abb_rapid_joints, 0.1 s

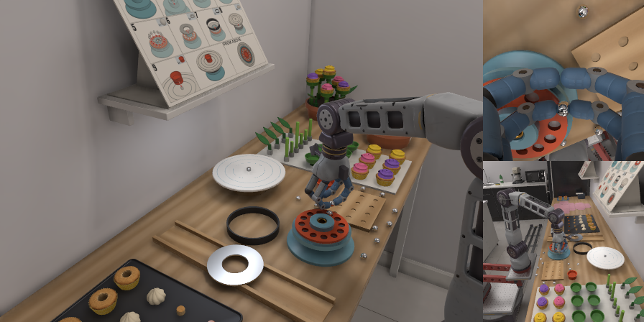R joints 29 0 108 -1 69 92, 684 -206 69, 4 -3 -100, -51 -86 1, 0, tips 19 -10 128, 18 6 127, -18 13 130, -18 -15 130. Torso joints 146. Camera 412 624 652, 48 -74 -47, -84 -54 -2
MoveAbsJ [28.8,0.2,108.1,-0.6,68.9,91.9], vmax, fine, tool0;
g_MoveTo 0.0;
Set_thumb [18.6,-10.3,128.5];
Set_index [18.4,5.7,127.4];
Set_middle [-18.4,12.7,130.3];
Set_ring [-18.4,-14.5,130.5];
Set_torso [146.3];

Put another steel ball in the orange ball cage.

MoveAbsJ [24.9,2.0,106.1,0.1,71.7,96.7], vmax, fine, tool0;
g_MoveTo 0.5;
Set_thumb [18.6,-10.4,128.4];
Set_index [18.4,5.4,127.2];
Set_middle [-18.4,5.9,126.6];
Set_ring [-18.4,-7.8,127.6];
